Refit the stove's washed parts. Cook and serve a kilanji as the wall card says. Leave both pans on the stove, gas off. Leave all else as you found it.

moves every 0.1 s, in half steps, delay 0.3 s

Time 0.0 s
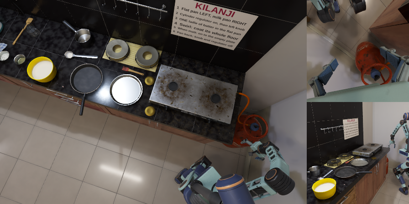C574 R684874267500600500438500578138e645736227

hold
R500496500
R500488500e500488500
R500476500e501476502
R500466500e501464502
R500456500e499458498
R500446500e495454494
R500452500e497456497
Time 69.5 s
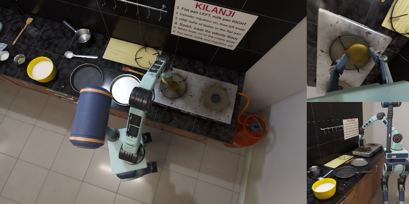C574 R530815388516599506466500594078e489702314

R619498459498490501500
R621498458498490501500
R621500458500490503500
R622500459500490503500
R622498459498490501500
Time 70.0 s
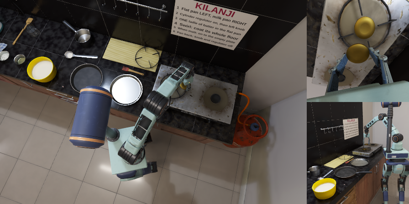C574 R563815376513599505457501590078e506706310

R621504458498490501500
R619512459498490501500
R615526460500492503500
R606538465501492502500
R585540471500494500500
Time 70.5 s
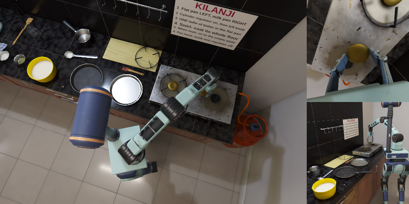C574 R596816365509599505449501586078e526719306

R559532480499496498500
R529516492500498497500
R509504498
hold
hold
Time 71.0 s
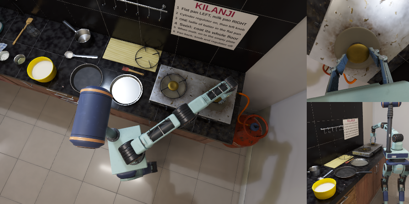C574 R615825358507600505444500583078e539738305

hold
hold
R498498501
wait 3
R500510500
R500520500
R501522502
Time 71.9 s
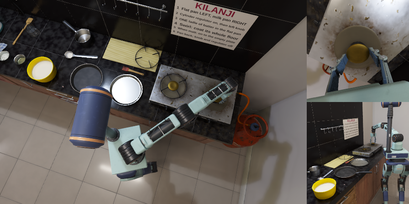C574 R615825358508600505445500583078e538737305

R503514503
R503506503502500499500
R503504503503500495500
R503504500505500491500
R500506500507500489500
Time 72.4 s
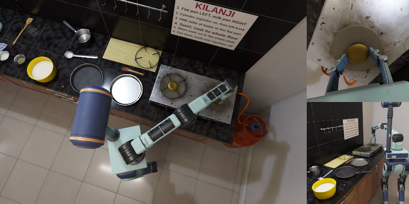C574 R615829358508600505445500583078e539740306

R499504498507500489500
R499504498506500492500
R499502498
R500500500502500499518
R500500500
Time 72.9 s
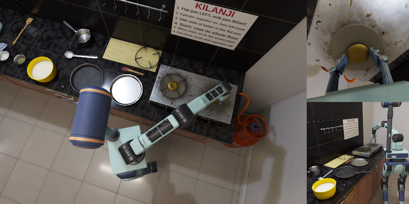C574 R615830358517598511444500583078e536730303

hold
hold
hold
hold
hold
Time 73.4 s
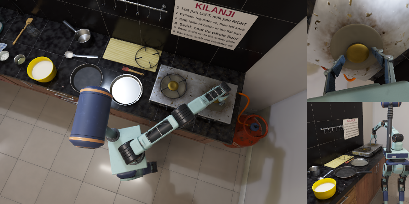C574 R615830358518598512444500583096e536729303

hold
R495470504500498500500
R485442510500496500488
R449440529502488499500
R415460551504478499500
R394472566504474499500
R390480567504474499500
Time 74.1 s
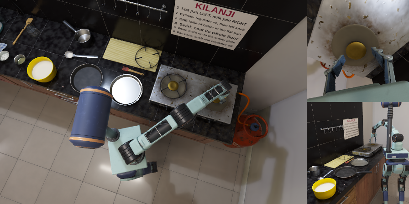C574 R610821361517598513441500581086e532723302

R390486567504472499500
R391488566506472498500
R391490566507472499500
R391490566506474501500
R390494567504474499500
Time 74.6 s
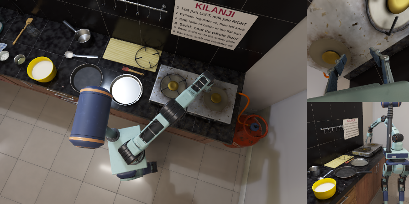C574 R581816379515596522422498563084e519710303

R390496567506472498500
R391498566507472499500
R391498566506472501500
R391498569504472499500
R388500569506472498500
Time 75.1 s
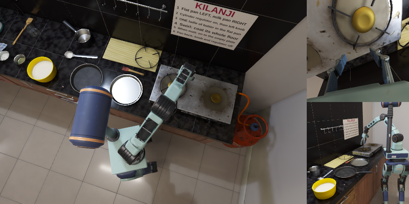C574 R551814398510595531409496541084e509706307

R391504566507474499500
R391508566507472499500
R392514568506472498500
R390520567506474498500
R391526566507474499500
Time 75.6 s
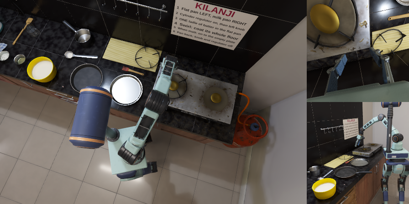C574 R522815416502593537401496516084e502708315

R394532563507474499500
R397536564507474499500
R396538565507474499500
R399540562506474498500
R403540559506474498500
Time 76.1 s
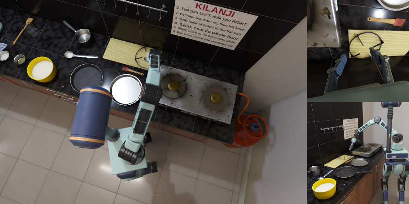C574 R492823435494591541400498491084e494718328

R420534548506480501500
R445524534506486501500
R471510518
hold
hold
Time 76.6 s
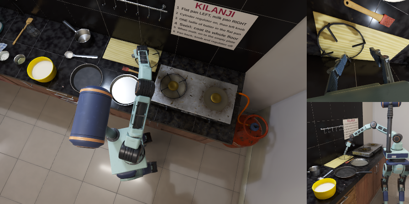C574 R469832449487589543405500470084e487733339

R502500499500500500500
hold
R500504500
R500520497
R499538496
R497544497
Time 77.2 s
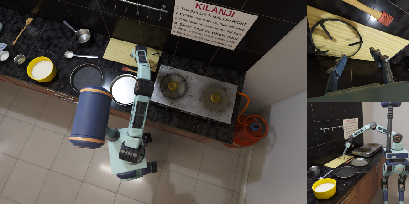C574 R468833449486589543405500470084e486733339

R500538500
R502534499
R502528499
R500518500
hold
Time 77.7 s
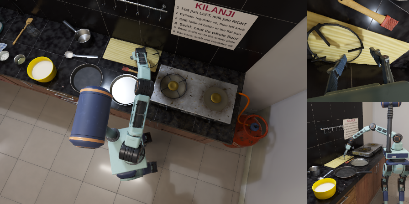C574 R468842449486589543405500470084e486738341

hold
R500498500500500500460
R500500500500500500460
R500500500500500500460
R500500500500500500460
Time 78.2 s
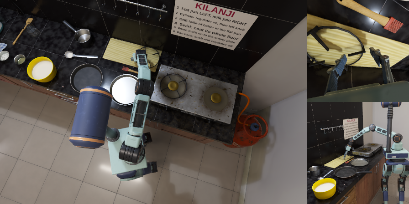C574 R468845449486589543405500470084e486739342

R499500498500500500460
R499500498500500500490
R500500500500500500490
R500500500500500500490
hold
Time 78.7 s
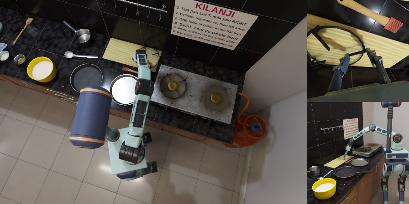C574 R468845449486589543405500470060e486739342

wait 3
R500468500
R500432500
R501394502
R503378497
R522374489500506500500
R547390475500514500500
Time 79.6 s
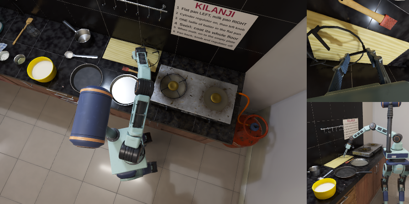C574 R468833449486589543405500470060e486732339

R581432457502522499500
R605472445502530499500
R618494439499532498500
R621498439499532498500
R618500439499534498500
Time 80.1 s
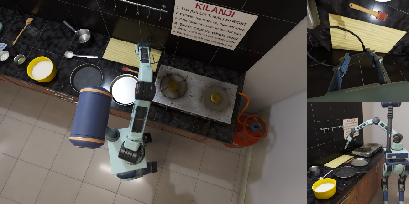C574 R484810440493589546401500486060e490714326

R617500438499534498500
R617498440499534498500
R620498438499534498500
R617498438499534498500
R617500438499534498500
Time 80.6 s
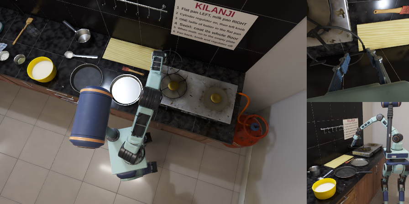C574 R516810423507589545402499518060e496705315

R618500439499534498500
R618500439500534497500
R617498438500532497500
R617498438499534498500
R617498438499534498500
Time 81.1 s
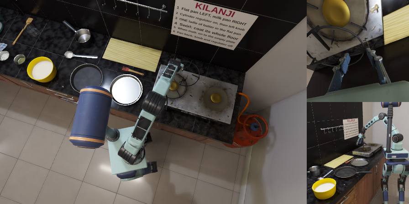C574 R548810406521589540412499548060e501703309

R618500439497534497500
R617504438499534498500
R615514439499534498500
R612526441500532497500
R603536446500530497500
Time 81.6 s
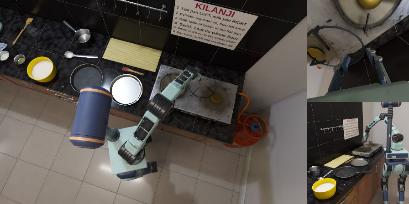C574 R580810389532589531432499573060e508705307

R583538456499524498500
R559530467497516497500
R527516486
R506504495499502498500
hold
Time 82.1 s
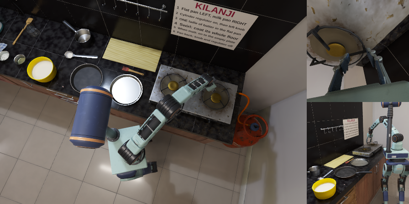C574 R605819376539589522452500588060e518715309

hold
R503512500
R507524499497500500500
R507524499
R504516499
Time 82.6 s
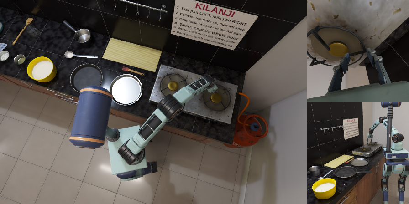C574 R606821375540589522452500588060e519716310

R499512498
R499512498
hold
R499506498500500503516
hold
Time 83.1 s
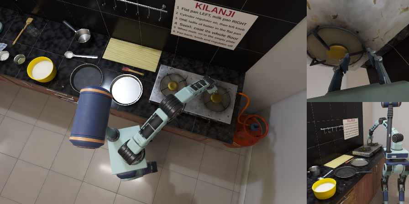C574 R607826375540589521452501588060e520719311

R500504500500500500500
hold
hold
hold
R496470501497498500500
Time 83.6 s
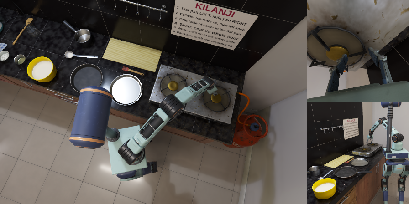C574 R607826375540589521452500588076e521719311

R493444501497496500500
R493454501
Re509492482
Re521500478
R499500498499498498474e518498478
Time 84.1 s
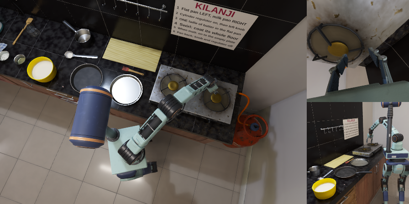C574 R606818375539589521451501587076e519715310

R464488504489480493500e489480486
R421476508476458486500e453456497
R388474512465442479500e428448507
R378482509461436478500
R377488511459434479500
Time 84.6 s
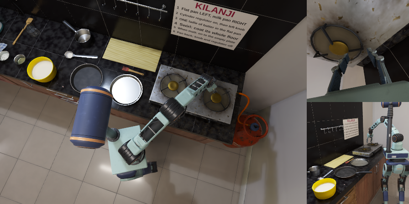C574 R598816376541589519438512578054e517710305

R375488512457432479500
R374488510458432477500
R372490512458432477500
R380494511461432478500
R381498512465430477500
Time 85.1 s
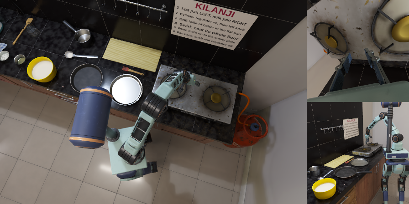C574 R564812379549586514413547517050e496699307

R382500511467430475500
R384498513468430474500
R386500513471428474500
R382500511471426474500
R382500511474426472500
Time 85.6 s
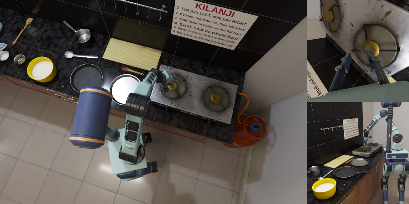C574 R532811383557579523440560447050e479693305

R384500513476426471500
R381500515479426471500
R379500514482426471500
R379502514486428470500
R375500515489426468500e482500500
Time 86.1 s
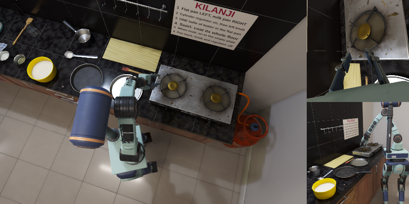C574 R499811386554571545508549413050e469691301

R373500516492428468500e487502506
R375500515495430468500e489504509
R374500513497432468500
R372498514499432470500
R376498513497432471500
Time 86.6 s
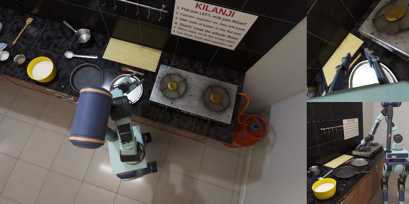C574 R465811390535563569574528438050e463691302

R390500510497438474500
R411500508498450478500
R435500506499466486500
R467500504499480493500
R488500502
